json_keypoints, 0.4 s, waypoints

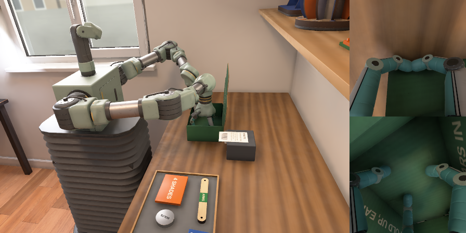R 514 93 14, 0 0 -100, -51 86 0, 66, tips 0 -41 143, 36 21 143, -36 21 143. L 466 258 7, 17 0 -99, 85 51 15, 10, tips 0 14 130, 4 4 131, -18 -9 130. Base. Camera 596 -934 622, -19 87 -46, 98 18 -7
{"right": {"points": [514.7, 92.8, 134.0, 536.5, 56.1, 13.9, 492.4, 130.0, 14.1], "thumb": [0.0, -40.6, 143.1], "index": [35.5, 20.9, 143.1], "middle": [-35.7, 20.7, 142.9]}, "left": {"points": [445.8, 257.9, 125.3, 478.9, 266.1, 9.2, 453.2, 250.5, 4.8], "thumb": [0.0, 14.1, 129.5], "index": [4.0, 3.7, 130.5], "middle": [-17.7, -9.5, 130.3]}, "base": [0.0, 0.0, 0.000]}

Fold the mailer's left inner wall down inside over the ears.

{"right": {"points": [513.2, 93.2, 116.2, 535.9, 55.7, -3.8, 491.1, 130.9, -3.8], "thumb": [0.0, -40.4, 143.8], "index": [34.2, 30.0, 146.0], "middle": [-33.8, 20.3, 143.7]}, "left": {"points": [447.5, 257.2, 126.6, 476.5, 262.4, 9.9, 459.5, 252.2, 6.9], "thumb": [0.0, 18.0, 131.0], "index": [-1.0, -0.4, 130.3], "middle": [-17.8, -10.7, 130.8]}}
